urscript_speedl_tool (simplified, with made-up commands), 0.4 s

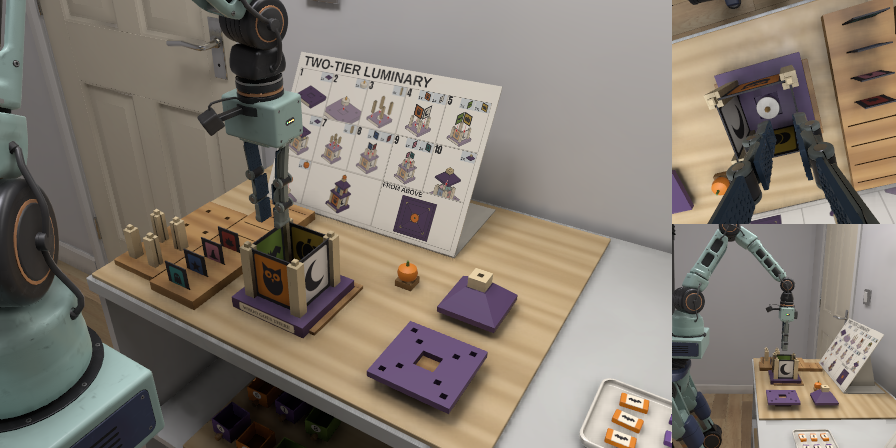R -109 480 822, 0 100 0, -83 0 56, 23. Base. Camera 1447, -1 53 85, 100 3 0

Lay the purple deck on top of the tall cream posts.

speedl(in_tool([0.027, -0.219, 0.000, -0.01, 0.01, 0.00]), a=5)
rq_move(125)
set_base([0.000, 0.000, 0.000])
